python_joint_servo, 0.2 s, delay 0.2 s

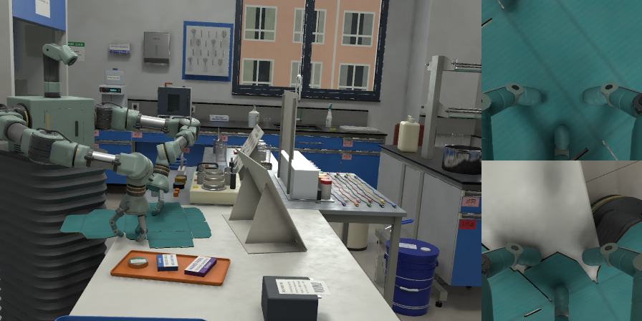R joints 84 11 -97 59 -115 101 27, 573 -65 857, -14 3 -99, -97 17 14, 52, tips 0 -34 135, 29 17 135, -29 17 135. L joints 83 48 -101 116 -114 59 -84, 452 116 870, 11 -45 -89, -75 -63 23, 50, tips 0 34 135, 29 -17 135, -28 -16 135. Torso joints 361. Base. Camera 1753 -1064 1389, -59 79 -17, 79 61 5
right.servo_j([1.461, 0.194, -1.696, 1.037, -2.010, 1.757, 0.467])
right.gripper.move(0.052)
right.move_thumb(0.000, -0.034, 0.135)
right.move_index(0.029, 0.017, 0.135)
right.move_middle(-0.029, 0.017, 0.135)
left.servo_j([1.444, 0.829, -1.762, 2.023, -1.986, 1.024, -1.472])
left.gripper.move(0.050)
left.move_thumb(0.000, 0.034, 0.135)
left.move_index(0.029, -0.017, 0.135)
left.move_middle(-0.028, -0.016, 0.135)
torso.move(0.361)
base.move(0.000, 0.000, 0.000)

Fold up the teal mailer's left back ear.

right.servo_j([1.456, 0.182, -1.697, 1.023, -2.009, 1.755, 0.466])
left.servo_j([1.396, 0.840, -1.754, 2.000, -1.965, 0.961, -1.505])
left.gripper.move(0.062)
left.move_index(0.030, -0.017, 0.135)
left.move_middle(-0.040, -0.031, 0.140)
